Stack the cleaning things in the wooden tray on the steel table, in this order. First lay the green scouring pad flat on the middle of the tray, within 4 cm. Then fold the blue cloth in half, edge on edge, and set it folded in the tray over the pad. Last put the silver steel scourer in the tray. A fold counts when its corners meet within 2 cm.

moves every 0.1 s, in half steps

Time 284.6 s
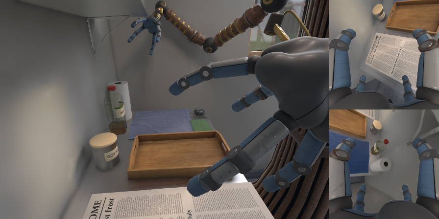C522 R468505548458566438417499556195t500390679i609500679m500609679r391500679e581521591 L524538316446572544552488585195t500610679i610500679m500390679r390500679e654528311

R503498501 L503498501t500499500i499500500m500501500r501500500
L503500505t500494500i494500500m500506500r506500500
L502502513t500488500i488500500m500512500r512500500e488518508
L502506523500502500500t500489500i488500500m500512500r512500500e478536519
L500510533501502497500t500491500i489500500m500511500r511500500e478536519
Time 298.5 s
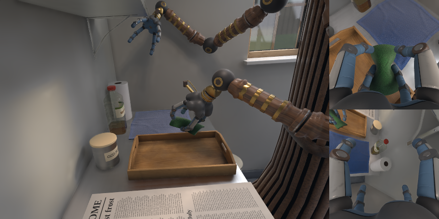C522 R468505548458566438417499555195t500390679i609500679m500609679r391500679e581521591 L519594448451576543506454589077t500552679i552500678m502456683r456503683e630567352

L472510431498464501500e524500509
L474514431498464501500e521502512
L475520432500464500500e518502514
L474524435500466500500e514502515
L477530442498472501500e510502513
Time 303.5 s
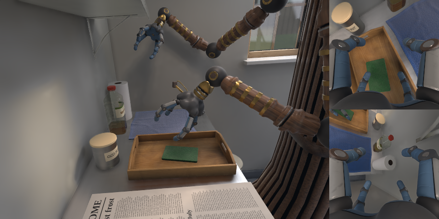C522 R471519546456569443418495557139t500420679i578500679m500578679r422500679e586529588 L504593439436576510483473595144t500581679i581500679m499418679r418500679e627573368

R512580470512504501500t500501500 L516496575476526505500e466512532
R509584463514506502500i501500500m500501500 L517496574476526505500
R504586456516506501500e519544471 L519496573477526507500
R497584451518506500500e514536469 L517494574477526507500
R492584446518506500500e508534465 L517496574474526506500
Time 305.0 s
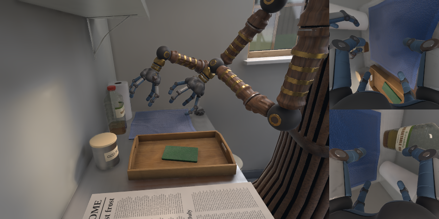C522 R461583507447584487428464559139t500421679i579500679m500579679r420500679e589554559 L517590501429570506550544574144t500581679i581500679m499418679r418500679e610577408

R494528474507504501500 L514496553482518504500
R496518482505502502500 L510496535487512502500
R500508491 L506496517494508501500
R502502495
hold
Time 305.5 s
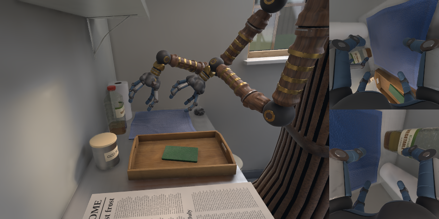C522 R460587504446584490429461559139t500421679i579500679m500579679r420500679e588555556 L518590509428569506555551566144t500581679i581500679m499418679r418500679e609576415

R501498497502500499500
hold
Rt500501500i499500500m500499500r501500500 Li499500500r501500500
R501504497t500505500i495500500m500495500r505500500e495496504 L499504498t500496500i495500500m501505500r505500500
R497512499e497496504 L497510499
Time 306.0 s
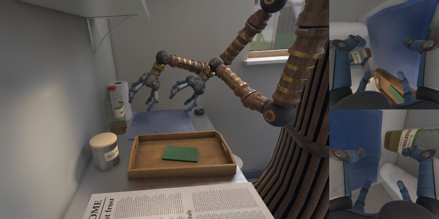C522 R459588504446584491429461559134t500423679i577500679m500577679r423500679e588554556 L518590509428570506555551566140t500579679i579500679m500420679r421500679e609576414

R492522502500502500500i495500500m500495500r505500500e497498499 L493518499m500505500r505500500
R487534502t500504500i495500500m500495500r505500500 L488526499t500498500i495500500m500505500r505500500
R486542502t500504500i495500500m500495500r505500500 L484532499i495500500m500505500r505500500
R482544504t500504500i495500500m500495500r505500500 L482534500502502499500t500498500i495500500m500505500r505500500
R480544505500502500500t500504500i495500500m500495500r505500500 L481534502t500496500i495500500m500505500r505500500
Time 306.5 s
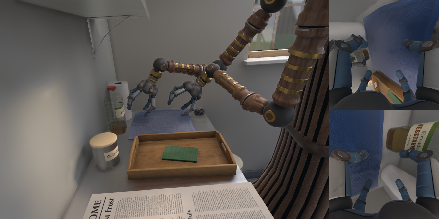C522 R455599506447584491430462560121t500429679i570500679m500570679r430500679e587555555 L514599509429570507556551566129t500576679i572500679m500427679r428500679e609576414

R482544504t500505500i495500500m500495500r505500500 L481534502t500495500i495500500m500505500r505500500
R484540503501502502500t500505500i495500500m500495500r505500500e488496494 L483532501501502502500t500495500i495500500m500505500r505500500
R486536502t500505500i495500500m500495500r505500500 L486528498t500495500i495500500m500505500r505500500
R487528502t500505500i495500500m500495500r505500500 L488526497t500495500i495500500m500505500r505500500
R488522499t500505500i495500500m500495500r505500500 L488522497t500495500i495500500m500505500r505500500
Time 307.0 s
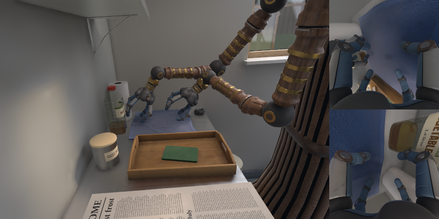C522 R450609507446584492430462561108t500436679i564500679m500564679r436500679e585554553 L509607510428569507556551565116t500569679i566500679m500433679r434500679e608576414

R488518497t500505500i495500500m500495500r505500500 L488520497t500495500i495500500m500505500r505500500
R488520499t500505500i495500500m500495500r505500500 L490520498t500495500i495500500m500505500r505500500
R493516499t500506500i495500500m500495500r505500500 L492516497t500495500i495500500m500505500r505500500
R496512497t500506500i495500500m500495500r505500500 L494512496t500495500i495500500m500505500r505500500
R499508498t500506500i495500500m500495500r505500500 L498508496t500495500i494500500m500505500r505500500
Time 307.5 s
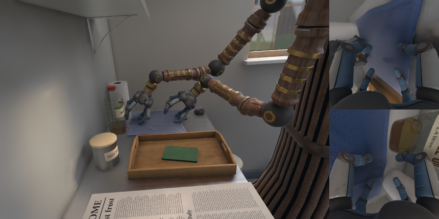C522 R447614507446584492430461561090t500446679i556500679m500556679r444500679e583553551 L506612510428569508556551565099t500559678i558500679m500441679r442500679e608576414

R504504498t500506500i495500500m500495500r505500500 L503506496t500496500i494500500m500505500r505500500
R505504497t500505500i495500500m500495500r505500500 L503506496t500496501i494500500m500505500r505501500
R505504497t500505500i495500500m500495500r505499500 L504506498t500496501i494500500m500505500r505501500
R504502500t500505500i495500500m500495500r505499500 L505504497t500496501i494500500m500505500r505501500
R504502500t500505500i495500500m500495500r505499500 L505504496t500495500i494500500m500505500r505501500
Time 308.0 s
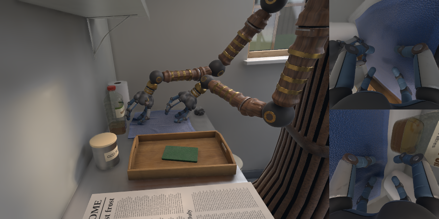C522 R448615507446584492430461561075t500454679i549500679m500548679r452501679e583554551 L507613510428569508556550566083t500550679i549500679m500448679r450499679e608576414

R505502497t500505500i495500500m500495500r504499500 L505504496t500495500i494500500m500505500r505501500
R505502497t500505500i495500500m500495500r504499500 L505504496t500495500i494500500m500505500r505501500
R506502499t500505500i495500500m500495500r504499500 L505504497t500496500i494500500m500505500r505501500
Rt500505500i495500500m500495500r504499500 L505502497t500496500i494500500m500505500r504501500
R504502498t500504500i495500500m500495500r504499500 L505502497t500496501i494500500m500505500r504501501
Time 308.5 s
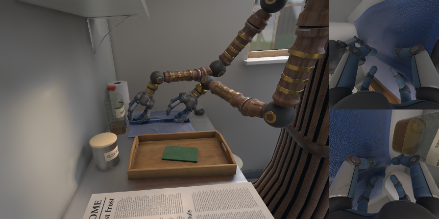C522 R449615507446584492430461561060t500462679i542500679m500541679r458501678e584555551 L508614510428569508556551565067t500542678i541500679m500455679r458499678e608576413

R505502497t500504500i495500500m500495500r504499500 L505502497t500496501i494500500m500505500r504501501
R506502499t500504500i495500500m500495500r503499501 L505502497t500496501i494500500m500505500r504501501
R506502499t500504500i495500500m500495500r503499501 L504504498t500495500i494500500m500505500r506501500
Rt500504500i495500500m500495500r503499501 L504504498t500495500i494500500m500505500r506501500
R505502497t500504500i495500500m500495500r504499500 L505502496t500495500i494500500m500505500r506501500
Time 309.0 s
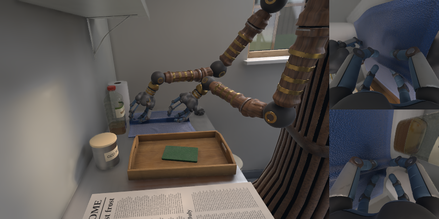C522 R450616507446584492430461561046t500468679i535500679m500534679r465501679e586555551 L509615510428569508556551565052t500534679i532500679m500462679r466499679e608576413

R505502497t500504500i495500500m500495500r504499500 L505502496t500495500i494500500m500505500r505501500
R505502497t500504500i495500500m500495500r504499500 L504502498t500495500i494500500m500505500r506501500
R504502500t500504501i495500500m500495500r503499501 L504502498t500495500i494500499m500505500r506501500
R504502500t500504501i495500500m500495500r503499501 L505502497t500496500i494500499m500506500r505501500
R504502498t500504501i495500500m500495500r503499501e495496504 L505502497t500495500i494500500m500506500r506501500
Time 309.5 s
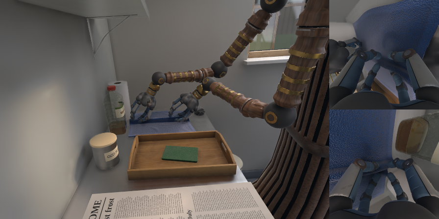C522 R451617508446584492430461561032t500475679i528500679m500527679r472501678e587556551 L509616509428569508556551565037t500526679i523500679m500470679r474500679e609576412

R505502497t500505500i495500500m500495500r504499501 L504502498t500496500i495500500m500506500r506500500
Rt500505500i495500500m500495500r504499501 L504502498t500496500i495500500m500506500r506500500
R505502497t500506500i494500500m500495500r505499500 L505502497t500495501i494500500m500506500r506500500
R505502497t500505500i494500500m500494500r505499500 L505502496i495500500m500506500r506501500
R505502497t500505500i494500500m500494500r505499500 L505502496t500495500i494500500m500506500r506501500
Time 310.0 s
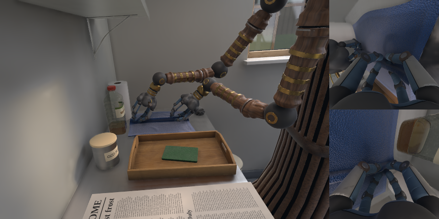C522 R452617508446584492430461561018t500483679i521500679m500521679r479501678e588557551 L510617509428569508556551565023t500519679i517500679m500477679r482499679e609576411

R504502500t500505500i494500500m500494500r504499501 L505502497t500494499i494500499m500506499r506501499
R504502500t500505499i494500499m500494499r505499500 L504502498t500494499i494500499m500506499r507501499
R504502500t500506499i494500499m500494499r505499500 L504502498t500494500i494500500m500506500r507501499
R504504500t500506499i493500499m500494499r506499499 L504502498t500494500i494500500m500506500r505502499
R505504497t500506499m500494499r501498499 L505504497t500493499i492500500m500507499r502502498
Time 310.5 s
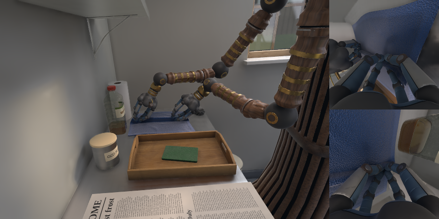C522 R453618508446584492431461561008t500488680i515500680m500515680r483503680e589557551 L511617509428569508556551565011t500514681i511500681m499483681r485497681e609576411

R505504497t500501499i493500499m500492499 Lt500492498i490500499m501509498
Ri491500498m501497498r501497499 L503504496t500497498m501510498
Ri490501500 L504506498i495499497m501510497
Rt500504498i489501498m501492496r503497498 Lt500489494i483499491m501516491r514505493
Rt500514492i478501485m501477487r518497490 Lt500479488i468499480m501530480r528505483
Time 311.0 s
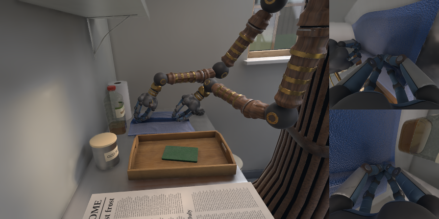C522 R454618508446584492431461561007t500488679i511499684m499514680r482503679e589557551 L511618509428569508556551566007t500512680i510501683m499486682r484495680e609576411

R504500498t500523485i465501471m501464476r531497479 L503502496t500470480i455499466m501541467r540505470
R504496498t500528481i459502463m502459468r538497472 L503498496t500470479i454500464m502543465r540505469
R504488498i460502466 L505488497m502542467
R504478498 L505478497i455500465
R504476498 L505476497
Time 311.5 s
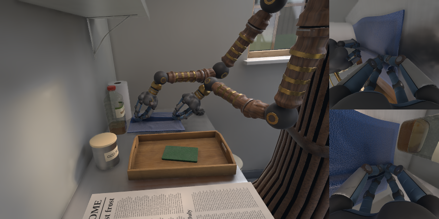C522 R454615508446584492431461561002t500490678i510499681m499511679r484504678e590558551 L512615509428569508556551565004t500510680i508500682m498486681r486495679e609576410

R504482498 L504482500
R503488496 L504490498
L502494499
hold
hold
hold
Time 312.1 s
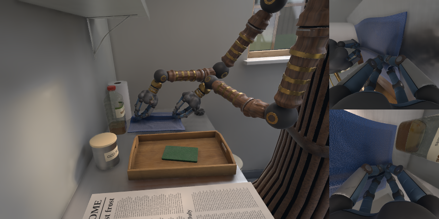C522 R455613508446584492431461561002t500490678i510499681m499511679r484504678e590558552 L512613509428569508556551565004t500510680i508500682m498486681r486495679e609576411

hold
hold
R503498496
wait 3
R501492497e494488505 L503494496
R501482497e494478505 L503482496e501484502
R502468499e494466501 L502470499e500470504
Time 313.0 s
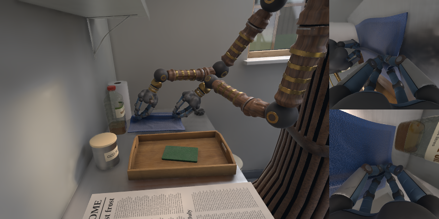C522 R455612508446584492431461561002t500490678i510499681m499511679r484504678e590556552 L512613509428569508556551565004t500510680i508500682m498486681r486495679e609575411

R504456498e496458500 L502458499e498460505
R501446497e494454501 L503448496e497456504
R501446497e492454502 L503446496e499458503
R501454497e494456501 L501452497e500458504
R502458499e496456500 L501458497e500458504
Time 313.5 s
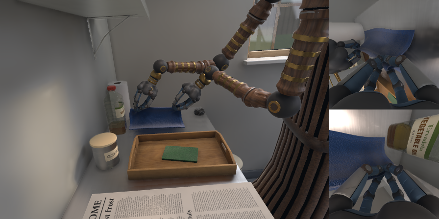C522 R455600508446584492431461561002t500490678i510499681m499511679r484504678e590545552 L512600509428569508556551565004t500510680i508500682m498486681r486495679e609564411

R501460497e496456500 L501460497e499458503
R501458497e496456500 L502460499e497458504
R503456496e496456500 L504458498e497458504
R504456498e496456500 L503456496e499458503
R502458499e496456500 L503456496e499458503
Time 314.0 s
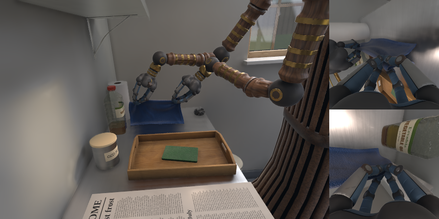C522 R455588508446584492431461561002t500490678i510499681m499511679r484504678e590533552 L512588509428569508556551565004t500510680i508500682m498486681r486495679e609552411

R501458497e493456499 L501458497e499458503
R501462497e493456499 L501462497e499458503
R501472497e495458498 L502472499e499460503
R503484496e495474498 L501486497e499476503
hold
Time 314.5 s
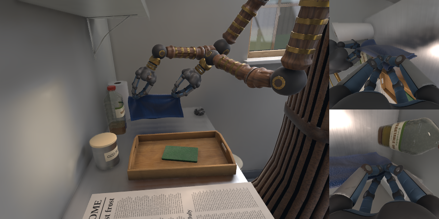C522 R455580508446584492430461561002t500490678i510499681m499511679r484504678e590523552 L512580509428569508556551565004t500510680i508500682m498486681r486495679e609542411

L503498496
hold
hold
hold
hold
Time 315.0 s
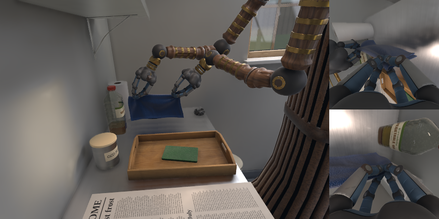C522 R455580508446584492431461561002t500490678i510499681m499511679r484504678e590524552 L512580509428569508556551565004t500510680i508500682m498486681r486495679e609542411

hold
hold
hold
hold
hold
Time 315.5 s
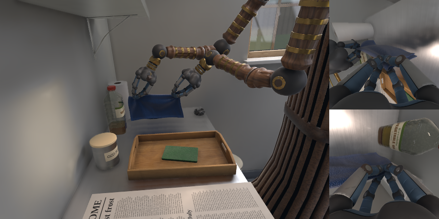C522 R455580508446584492431461561002t500490678i510499681m499511679r484504678e590524552 L512580509428569508556551565004t500510680i508500682m498486681r486495679e609542411

R506498488 L506498488
R510500475499500503500 L510498475501500497500
R519500456498498505500 L517500457500500496500
R525500441499496507500 L524502438500500496500
R532502427500496509500 L529502426499500494500
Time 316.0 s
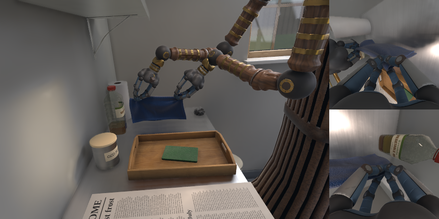C522 R459580498443582490431459560002t500490678i510499681m499511679r484504678e593527548 L516580499431571508558549565004t500510680i508500682m498486681r486495679e611543402

R535504415499496512500e528524467 L531502417499498494500
R536506412499496512500e528524467 L532502414499498494500
R535504415499496512500e529524464 L533504416499500494500
R536504417497496512500t500526482e530522461 L533504416498500492500
R537506416497496512500e528518462 L533504416498498492500
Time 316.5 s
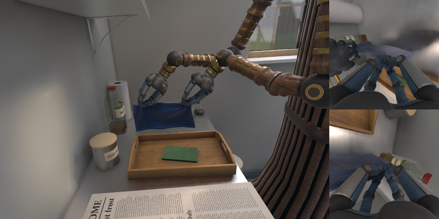C522 R467581477436576486433454558002t500490678i510499681m499511679r484504678e602534538 L524581478435575508561546565004t500510680i508500682m498486681r486495679e617543380

R535506415499496512500e526518461 L533504416497498493500
R535506415498496510500e521516461 L533504416497498495500
R529508417498496510500e514510464 L527506416499498494500
R524510420498498510500e503504470 L521510419499500494500
R517514423497498508500 L517514423497500495500
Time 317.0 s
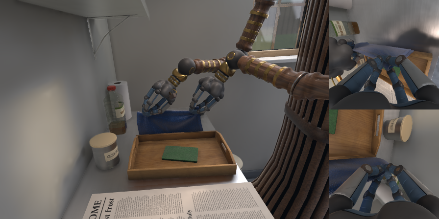C522 R476584451429569483436449557001t500490678i510499681m499511679r484504678e608537528 L532584453440579506563542565004t500510680i508500682m498487681r486495679e623537359

R510516427498498505500 L511516426
R506518429498498505500 L506518429499498498500e520472440
R506516429498498505500 L504518429499500498500e518470440
R505514431 L504516429498500496500e521470446
R506512433499498503500 L505514431e522470449
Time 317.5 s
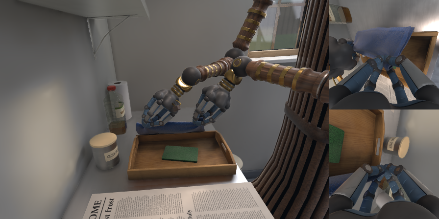C522 R476589431427566482437447557001t500490678i510499681m499511679r484504678e600535521 L533589433442581506564541565004t500510680i508500682m498487681r486495679e629529342

R503512437 L506512437e519470451
R504514443 L506514442e519470456
R505520449 L505520449e518474463
R504526456 L505528455e515478471
R504534463 L504536463e511482477
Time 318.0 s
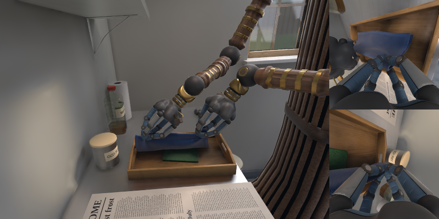C522 R477594417427566481437447557001t500490678i510499681m499511679r484504678e590531513 L534594419442581506564541565004t500510680i508500682m498487681r486495679e634521331

R502538468 L503542465e509486482
R504542471 L504542471e507490488
R503540474 L505540473e506492488
R502536477 L504536476
R503532479 L503534479
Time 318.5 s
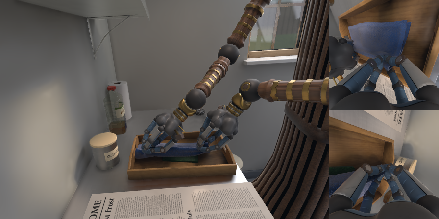C522 R477606409427566481437447557001t500490678i510499681m499511679r484504678e585528504 L534606410442581505564542565004t500510680i508500682m498487681r486495679e636518328

R502528481 L505530482
R504524485 L504524485
R504518489 L502518490
R502510495 L504512494
R502504499
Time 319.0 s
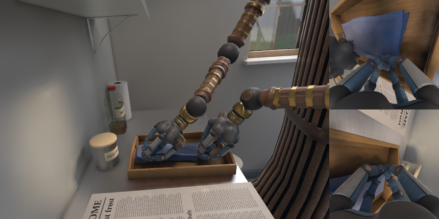C522 R477612405427566481437447557001t500490678i510499681m499511679r484504678e583526498 L534612406442581505564542565004t500510680i508500682m498487681r486495679e638518328

L503500501
hold
hold
R496492500t500525482i462501470m501461470r535496474 L499494503t500472480i456500466m502540469r539504471e488498494
R493486499t500514489i477501482m501474480r524496483 L493488503t500483487i473500480m502526480r526504480
R490484498t500492498i502501493m502501494r501496495 L488486503t500506497i500500493m502497496r500504494
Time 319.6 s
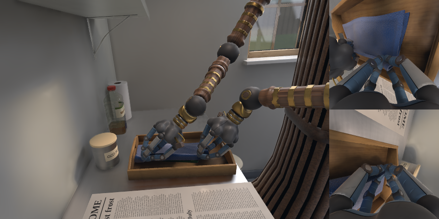C522 R477611404427566481437447557002t500490678i510499681m498511679r484504678e582526498 L533612406442581505564542565004t500510679i508500682m498486681r486494679e636518328

R493484499t500481500i524501500m501521499r483497500 L490488502t500524501i523500497m502481498r481504500
R496486500t500475503i526502501m502525501r480497502 L495488503t500524501i527499500m503478499r478506501
R501488502t500477502i525502502m501525503r479499503 L499488503t500522501i528499499m502477501r478504503
R503478501t500491501i510501500m500511502r491500502 L501480502t500507499i514500500m501490501r490502501
R503468501t500499500i502500500m500503501r499500501e494498512 L503470501i504500499m500498500r498500500
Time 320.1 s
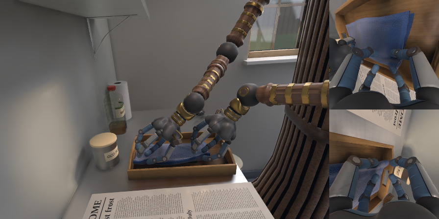C522 R475608404427566481437447557052t500463679i535500679m500535678r464500678e582525499 L531609407442581505564541565052t500536679i534500679m500465678r465500679e635518327

R504454503t500503500e493498517 L503454501t500498500e497488484
R502446504m500499500r502500500 L501446502i498500500e495486480
R501450502i499500500m500499500 L501450502m500501500r501500500
R503462501 L501462502500500500500
R503478501 L503478501
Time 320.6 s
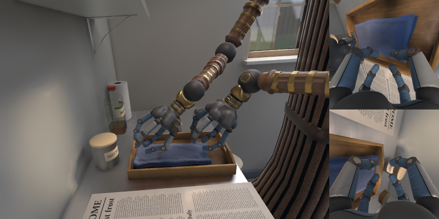C522 R475595404427566481437447557050t500465679i535500679m500535679r465500679e581526503 L531596407442581506564541565050t500535679i535500678m500465678r465500679e635515324

hold
hold
hold
hold
R504496503
R503496505 L503498505
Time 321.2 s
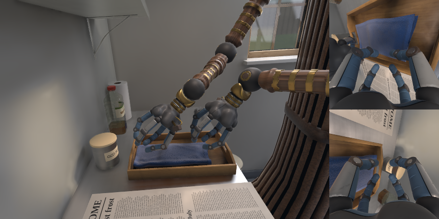C522 R475594404427566481437447557050t500465679i535500679m500535679r465500679e581526504 L531595406442581506564541565050t500535679i535500678m500465679r465500679e636515324

R503498505
hold
hold
hold
R500492513501500497500t500495500i505500500m500505500r495500500 L504494514502500499500t500506500i507500500m500494500r494500500
R495486527502500495500t500489500i511500500m500511500r489500500 L507490528505498497500t500512500i512500500m500488500r488500500
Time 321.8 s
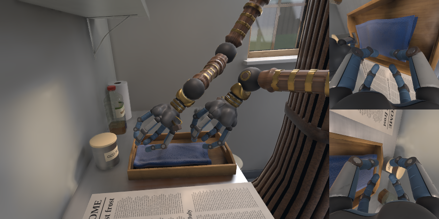C522 R475594405428566481437447556052t500464679i536500679m500536679r464500679e581526505 L531595408442581506564541565052t500536679i536500678m500464679r464500679e636516325

R489478547502500490500t500484500i516500500m500516500r484500500 L510484549509496496500t500516500i517500500m500483500r483500500e491518518
R484470565503500488500t500483500i518500500m500518500r482500500 L512478567513494494500t500518500i518500500m500481500r482500500e487526528
R478462584503500483500t500485500i516500500m500516500r484500500 L515472584514492491500t500518500i519500500m500481500r481500500e487534542
R473456593506500480500 L516468594517492490500t500518500i519500500m500481500r481500500e485540552
R471454598506500480500 L519472600517492490500t500515500i516500500m500484500r484500500e485542556
